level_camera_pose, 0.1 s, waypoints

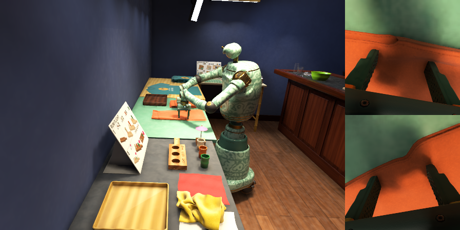R 121 675 2059, 0 100 0, 100 0 -2, 66. L 124 675 1850, 0 100 0, -100 0 -1, 67. Base. Camera 691, 1 33 94, 100 -4 0
R530669765500600500600500498066 L531669713500600500400500499067 B500500500

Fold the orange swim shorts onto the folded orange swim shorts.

R530670765500600500600500497069 L531670713500600500400500498066
